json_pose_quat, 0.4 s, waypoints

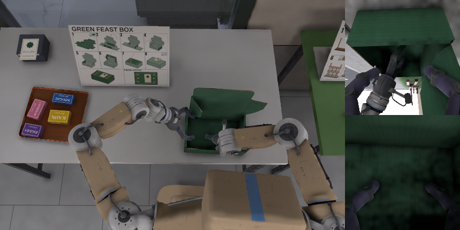R 409 -40 19, 45 -1 -89, -1 -100 1, 76, tips 0 -47 146, 0 46 147. L 410 91 124, 0 -71 -71, 100 0 0, 73, tips 0 44 146, 0 -46 147. Base. Camera 29 160 1297, 34 1 -94, 5 -100 1
{"right": {"position": [0.409, -0.040, 0.019], "rotation": [0.005, 0.973, -0.004, 0.229], "gripper": 0.076, "thumb": [0.000, -0.047, 0.146], "index": [0.000, 0.046, 0.147]}, "left": {"position": [0.410, 0.091, 0.124], "rotation": [0.269, 0.654, 0.653, -0.272], "gripper": 0.073, "thumb": [0.000, 0.044, 0.146], "index": [0.000, -0.046, 0.147]}, "base": [0.000, 0.000, 0.000]}

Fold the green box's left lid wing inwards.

{"right": {"position": [0.408, -0.041, 0.007], "rotation": [0.003, 0.975, -0.004, 0.223], "gripper": 0.074, "index": [0.000, 0.044, 0.148]}, "left": {"position": [0.369, 0.092, 0.130], "rotation": [0.249, 0.664, 0.659, -0.251], "gripper": 0.078, "thumb": [0.000, 0.048, 0.146]}}
